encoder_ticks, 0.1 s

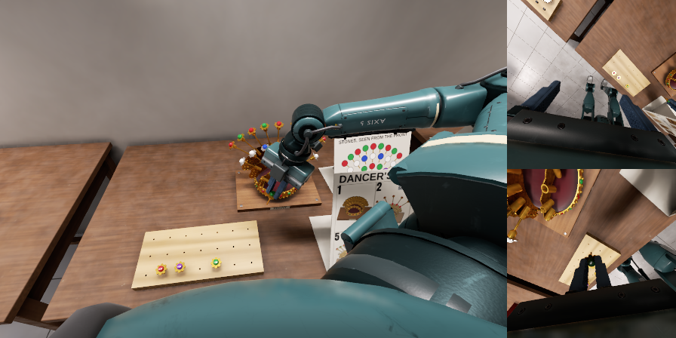R joints 93 83 -111 128 -96 62 -61, 345 -293 201, 11 23 -97, -96 -24 -17, 14. L joints 122 42 -97 92 -65 103 -128, 450 201 484, 0 0 -100, 0 -100 0, 110. Torso joints 460. Base. Head -36 46. Camera 95 -47 639, 57 -41 -72, -58 -81 0
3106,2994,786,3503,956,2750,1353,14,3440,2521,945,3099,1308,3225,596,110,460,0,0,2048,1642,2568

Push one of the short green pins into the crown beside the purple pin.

3111,3086,817,3424,1068,2736,1154,0,3441,2520,945,3098,1308,3225,596,110,459,0,0,2048,1644,2567
